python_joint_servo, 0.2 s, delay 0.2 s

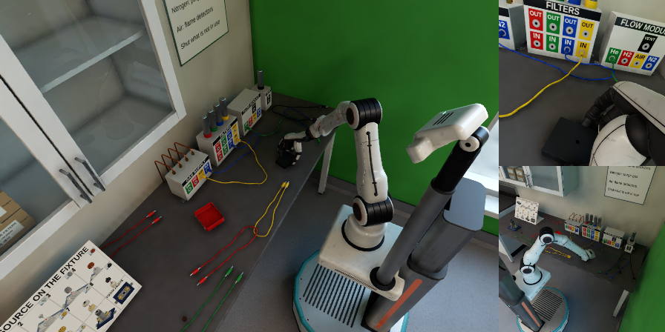R joints 48 30 110 57 45 -93, 554 -293 861, 8 37 -93, 97 -25 -1, 41, tips 22 24 176, 21 110 175, 9 62 91, -14 58 81, -31 59 73. Torso joints 508. Base. Camera 72 743 2049, 39 -55 -73, -85 -51 -7
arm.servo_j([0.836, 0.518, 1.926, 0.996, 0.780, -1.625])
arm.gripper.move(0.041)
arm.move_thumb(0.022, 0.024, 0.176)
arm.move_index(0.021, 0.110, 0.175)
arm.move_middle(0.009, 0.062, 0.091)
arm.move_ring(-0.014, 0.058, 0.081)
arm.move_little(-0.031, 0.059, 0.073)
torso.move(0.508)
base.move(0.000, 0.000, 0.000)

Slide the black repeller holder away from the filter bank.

arm.servo_j([0.838, 0.479, 1.992, 1.089, 0.711, -1.617])
arm.gripper.move(0.027)
arm.move_thumb(0.023, 0.034, 0.175)
arm.move_index(0.022, 0.099, 0.173)
arm.move_middle(0.009, 0.064, 0.089)
arm.move_ring(-0.014, 0.060, 0.080)
arm.move_little(-0.030, 0.060, 0.072)
